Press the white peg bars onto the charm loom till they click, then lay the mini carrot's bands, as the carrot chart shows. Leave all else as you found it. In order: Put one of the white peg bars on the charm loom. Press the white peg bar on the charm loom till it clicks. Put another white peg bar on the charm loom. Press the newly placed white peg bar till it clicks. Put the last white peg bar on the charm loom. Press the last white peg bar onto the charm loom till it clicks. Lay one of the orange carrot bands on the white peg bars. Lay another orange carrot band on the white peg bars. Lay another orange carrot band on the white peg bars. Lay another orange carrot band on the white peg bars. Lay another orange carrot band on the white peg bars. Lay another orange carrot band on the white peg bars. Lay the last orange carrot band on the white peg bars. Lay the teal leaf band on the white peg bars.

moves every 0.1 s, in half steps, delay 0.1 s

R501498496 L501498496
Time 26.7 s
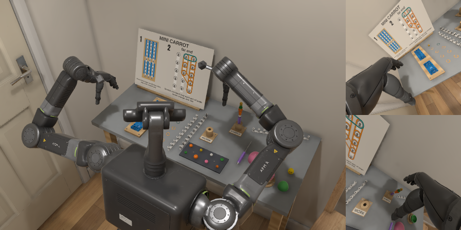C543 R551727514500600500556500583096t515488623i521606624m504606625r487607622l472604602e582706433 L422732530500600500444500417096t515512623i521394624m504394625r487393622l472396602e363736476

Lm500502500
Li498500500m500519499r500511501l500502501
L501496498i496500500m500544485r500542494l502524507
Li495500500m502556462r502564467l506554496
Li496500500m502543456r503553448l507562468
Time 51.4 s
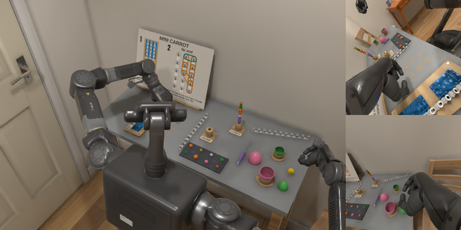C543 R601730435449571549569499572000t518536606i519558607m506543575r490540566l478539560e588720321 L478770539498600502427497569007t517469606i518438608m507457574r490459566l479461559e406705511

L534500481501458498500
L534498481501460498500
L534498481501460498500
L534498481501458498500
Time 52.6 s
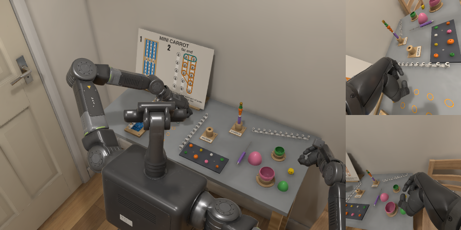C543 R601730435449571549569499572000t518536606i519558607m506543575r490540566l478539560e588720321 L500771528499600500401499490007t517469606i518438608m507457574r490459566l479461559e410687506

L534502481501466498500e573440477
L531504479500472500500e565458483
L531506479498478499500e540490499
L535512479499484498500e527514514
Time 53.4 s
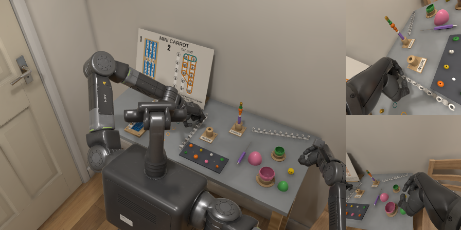C543 R601730435449571549569500572000t518536606i519558607m506543575r490540566l478539560e588720321 L514774520500600500407500464007t517469606i518438608m507457574r490459566l479461559e428679505

hold
hold
L498498499
hold
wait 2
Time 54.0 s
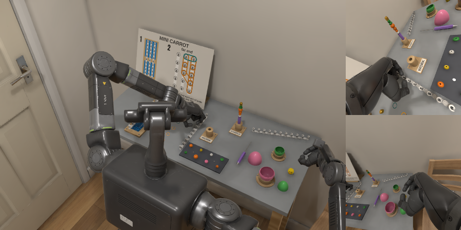C543 R601730435449571549570499572000t518536606i519558607m506543575r490540566l478539560e588720321 L514774520500600500407500464007t517469606i518438608m507457574r490459566l479461559e428679505

hold
hold
L496498501
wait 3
L498514499e494522515
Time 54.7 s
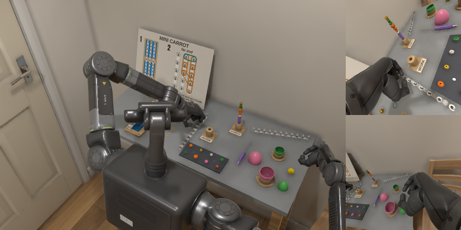C543 R601730435449571549570499572000t518536606i519558607m506543575r490540566l478539560e588720321 L514774520500600500407500464007t517469606i518438608m507457574r490459566l479461559e428679505

L496530499e489542526
L496534501e486546527
L495524503e490540520
L498516501e492530514
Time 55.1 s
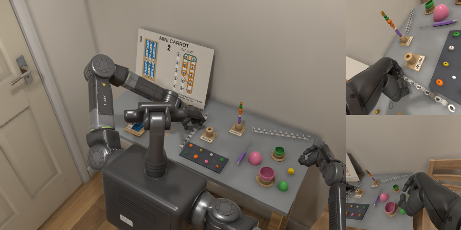C543 R601730435449571549570499572000t518536606i519558607m506543575r490540566l478539560e588720321 L513779520500600500407500464007t517469606i518438608m507457574r490459566l479461559e426686509

L498514499e492526512
L498508499
L498502499500498500500
hold
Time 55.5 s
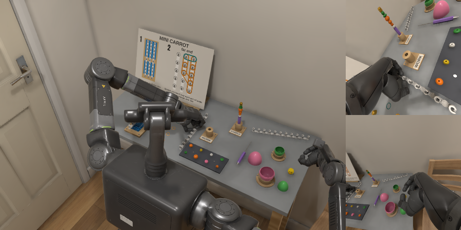C543 R601730435449571549569499572000t518536606i519558607m506543575r490540566l478539560e588720321 L513782520500600500407500464007t517469606i518438608m507457574r490459566l479461559e425690511

hold
hold
Lt500495500i500505500
hold
Li501505500
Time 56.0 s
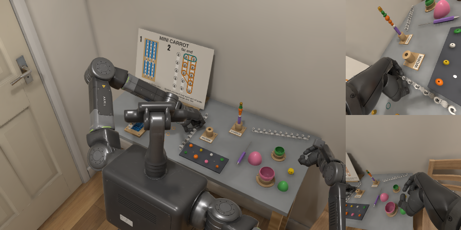C543 R601730435449571549570499572000t518536606i519558607m506543575r490540566l478539560e588720321 L513782520500600500407500463004t517467606i518440608m507457574r490459566l479461559e425691511

Li501505500
Lt500499500i501505500
Lt500503500i500501500
Lt500499498i500502498m500500499r500500499
Lt501498498m500500498r500500498l500500498
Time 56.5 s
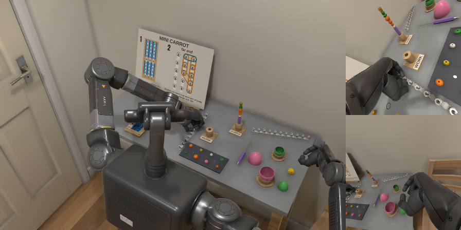C543 R601730435449571549570499572000t518536606i519558607m506543575r490540566l478539560e588720321 L514782520500600500407500463000t517465607i519444608m507457574r490459566l479461559e425690511

Lt501496498i501504498m500500497r500500497
Lm500500497r500500497l501500497
Lm500500497r500500497
Lt500497499m500500497r500500497l501499498
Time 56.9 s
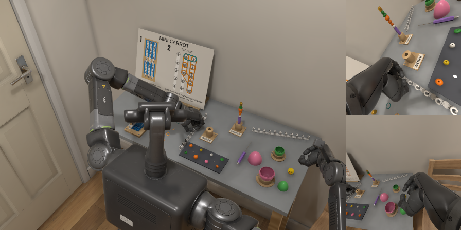C543 R601730435449571549569499572000t518536606i519558607m506543575r490540566l478539560e588720321 L513782520500600500407500463000t518465606i519445608m507457571r490459563l479461557e425691511

Lm500500497r500500497l500500498
Lm500500497l500500498
Lr499499498l500499498
hold
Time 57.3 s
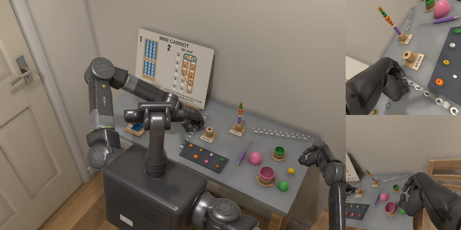C543 R601730435449571549569499572000t518536606i519558607m506543575r490540566l478539560e588720321 L513782520500600500407500463000t518465606i519445608m507457567r491460559l479461554e425691511

Lm500499499
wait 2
L498482501e488500499
L496464501e476502497
L488450505e460502495
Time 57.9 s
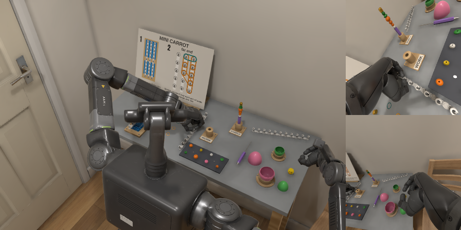C543 R601730435449571549569499572000t518536606i519558607m506543575r490540566l478539560e588720321 L514780521500600500407500463000t518466606i519445608m507456566r490459559l479459553e424691511

L477446508e450506492
L455444521e431506485
L433448533e417510479
R496496501500500500500 L415464545e405522476
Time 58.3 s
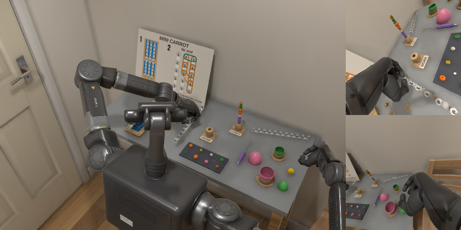C543 R601730435449571549569500572000t518536606i519558607m506543575r490540566l478539560e588720321 L508770523500600500407500463000t518466606i519445608m507456566r490459559l479459553e414692509

L403484550t500496498m500500499r500499499l500500499e403538475
L397498550t500495498i500504498e408546472
L396498552m500499498r500499498l500499498e412548467
L396498552
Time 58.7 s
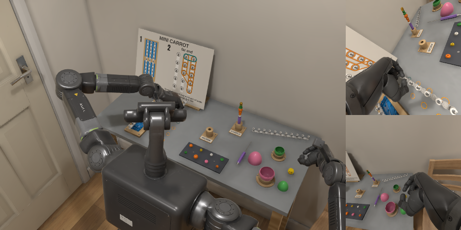C543 R600730435449571549569500572000t518536606i519558607m506543575r490540566l478539560e588720321 L489767533501600500407501463000t518465606i519445608m507456565r490458558l478459552e395698504

R501498498 L398500553t500494497i501506497
L401502549i501506496m500500499r500499499
L408508547t501493496i502507496
L427514538t501492496
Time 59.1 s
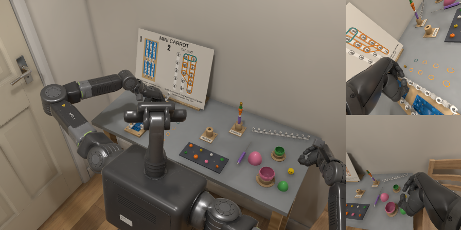C543 R600730435449571549569500572000t518536606i519558607m506543575r490540566l478539560e588720321 L469767543501600500407501463000t518465606i519445608m507455563r490457556l478458551e380709497

L447518527
L471512515
hold
hold
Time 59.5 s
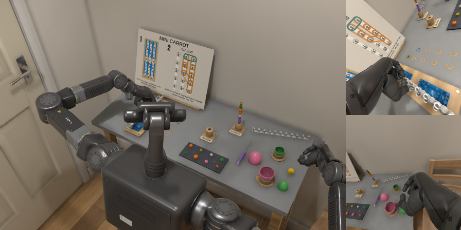C543 R600730435449571549569500572000t518536606i519558607m506543575r490540566l478539560e588720321 L459770548501600500407500463000t518465606i520445608m507455563r490457556l478458551e375716494

hold
hold
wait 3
L502498499
hold
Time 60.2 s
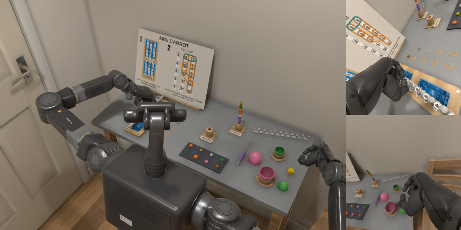C543 R600730435449571549569500572000t518536606i519558607m506543575r490540566l478539560e588720321 L459770548500600500407500463000t518465606i520445608m507455563r490457556l478458551e375716494

L502498501
hold
hold
hold
L502500501499494502500
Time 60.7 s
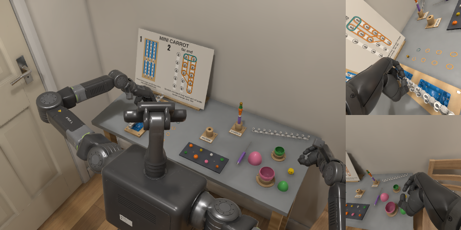C543 R600730435449571549569500572000t518536606i519558607m506543575r490540566l478539560e588720321 L460770548500600500407500463000t518465606i520445608m507455563r490457556l478458551e376715494

L501500502497488503500
L501502502495488505500
L501506502495488505500
L502514501
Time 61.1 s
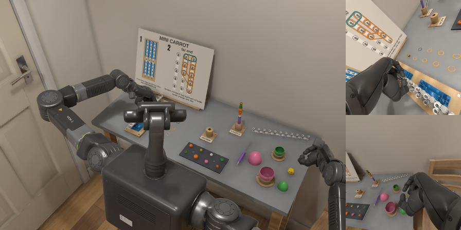C543 R600730435449571549569500572000t518536606i519558607m506543575r490540566l478539560e588720321 L460771548498600497410497457000t518465606i520445608m507455563r490457556l478458551e377714495

L500518500
L500522500
L498520499
L500514500
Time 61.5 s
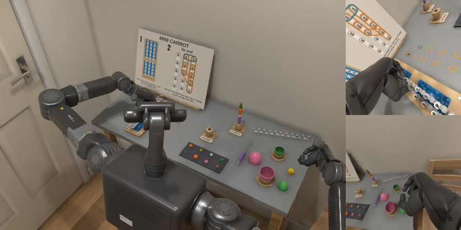C543 R600730435449571549569500572000t518536606i519558607m506543575r490540566l478539560e588720321 L460775549497600496411496455000t518465606i520445608m507455563r490457556l478458551e378713496

hold
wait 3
L499498498498500499500
L499500498
L499502498
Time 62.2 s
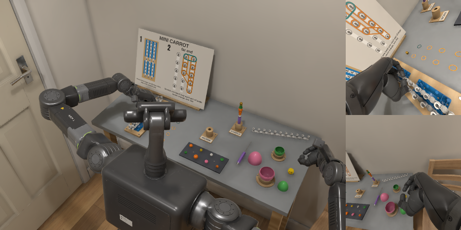C543 R601730435449571549569500572000t518536606i519558607m506543575r490540566l478539560e588720321 L460776549497600496411496455000t518465606i520445608m507455563r490457556l478458551e378714496

L500504500
hold
L498500499
hold
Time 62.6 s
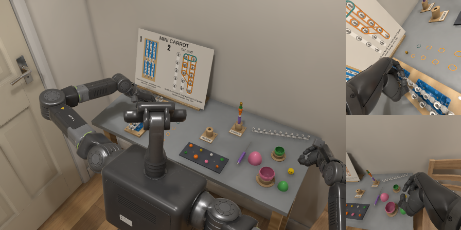C543 R601730435449571549569500572000t518536606i519558607m506543575r490540566l478539560e588720321 L460777548497600496411495455000t518465606i520445608m507455563r490457556l478458551e378714496

L499500498
hold
L501500498
hold
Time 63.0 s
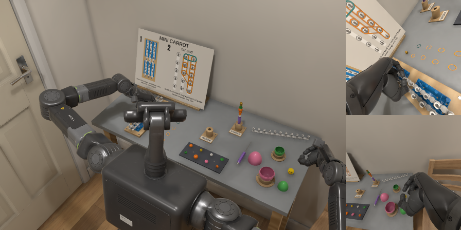C543 R601730435449571549569500572000t518536606i519558607m506543575r490540566l478539560e588720321 L460777548497600496411496455000t518465606i520445608m507455563r490457556l478458551e378714496

hold
L500500500
Lt502492496i500507496
hold
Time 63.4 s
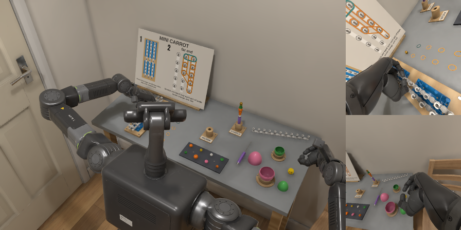C543 R601730435449571549569500572000t518536606i519558607m506543575r490540566l478539560e588720321 L460777548497600496411495455000t518465606i520445608m507455563r490457556l478458551e378714496

L498500499
L498502499
hold
L500504500
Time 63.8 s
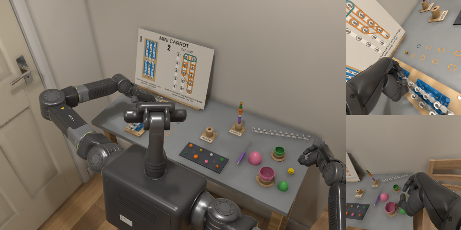C543 R601730435449571549569500572000t518536606i519558607m506543575r490540566l478539560e588720321 L460777548497600496411496455000t517465606i519445608m507455563r490457556l478458551e378714496

hold
hold
L500502500t502494497i500505497
L498500499t501498499i500502499
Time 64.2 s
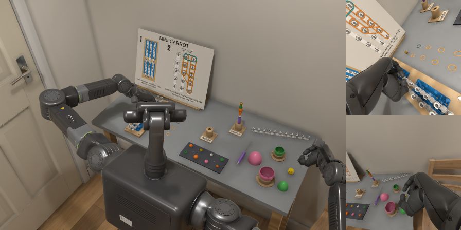C543 R600730435449571549569500572000t518536606i519558607m506543575r490540566l478539560e588720321 L460777548497600496411496455000t517465606i519445608m507455563r490457556l478458551e378714496

Lt500501500i500499500
L500498500
L500498500t500503500i500498500
L500496500t500503500i500497500
